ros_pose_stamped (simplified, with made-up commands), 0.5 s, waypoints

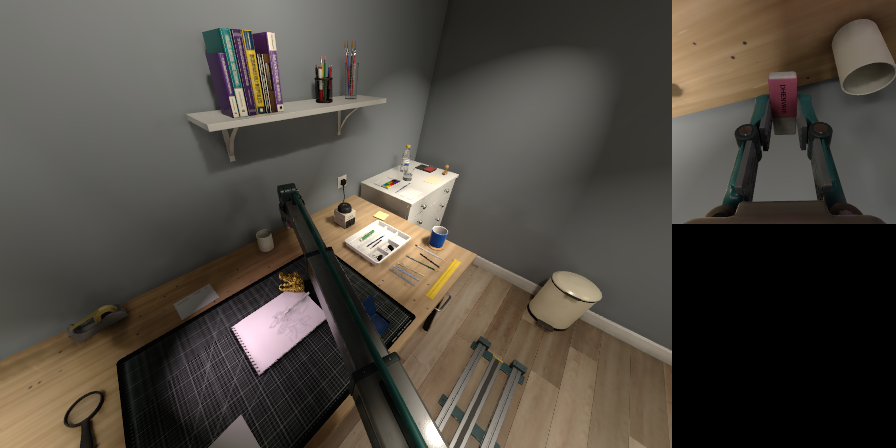R 634 924 191, 23 36 -90, -84 54 0, 21. Base. Camera 27 219 827, 67 46 -59, 57 -82 0
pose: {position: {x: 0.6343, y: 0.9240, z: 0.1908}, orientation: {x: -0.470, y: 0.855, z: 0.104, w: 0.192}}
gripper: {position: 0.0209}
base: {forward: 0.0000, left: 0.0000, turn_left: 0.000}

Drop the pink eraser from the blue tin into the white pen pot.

pose: {position: {x: 0.6345, y: 0.9239, z: 0.1906}, orientation: {x: -0.471, y: 0.855, z: 0.105, w: 0.192}}
gripper: {position: 0.0132}
base: {forward: 0.1209, left: -0.0269, turn_left: 0.188}
